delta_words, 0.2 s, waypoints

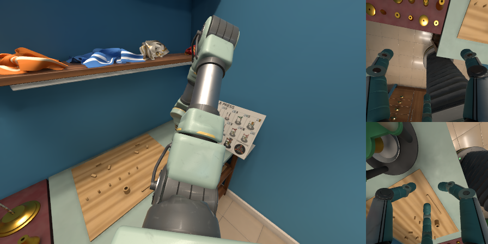R -3 489 475, 1 100 0, -28 0 -96, 54, tips 0 -34 147, 30 17 147, -31 18 147. L -423 309 -19, 0 100 0, 10 0 99, 142, tips 0 82 147, 71 -41 147, -71 -41 147. Base. Head -84 32. Camera 634, 0 53 85, 100 0 0

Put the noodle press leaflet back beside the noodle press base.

R left 9 down 36 near 22 cw 2 close 10t500505500i495497500m505497500 L right 0 B500500500
